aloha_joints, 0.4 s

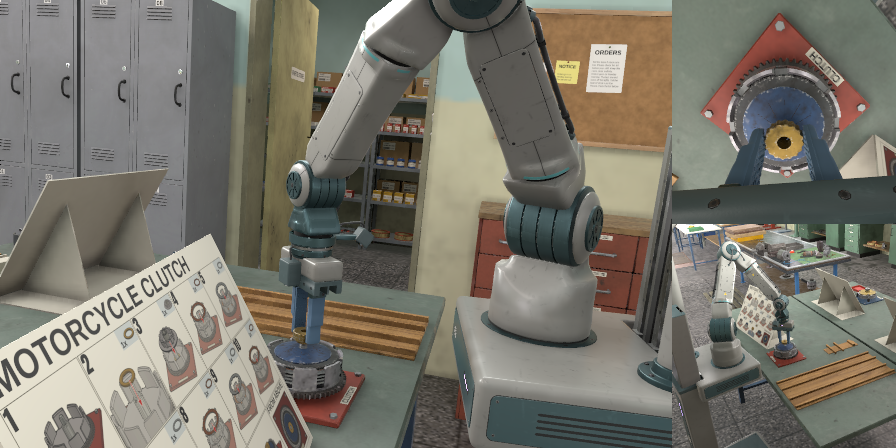R joints -57 39 -60 136 59 39 92, 405 34 101, 0 -1 -100, -63 77 -1, 35. Torso joints 599. Base. Camera 271 859 415, 12 -98 -17, -99 -13 8
[-0.996, 0.679, -1.053, 2.366, 1.029, 0.677, 1.598, 0.32, 0.599, 0.000, 0.000, 0.000]

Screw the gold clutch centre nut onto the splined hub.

[-0.995, 0.680, -1.052, 2.365, 1.028, 0.677, 1.600, 0.45, 0.599, 0.000, 0.000, 0.000]
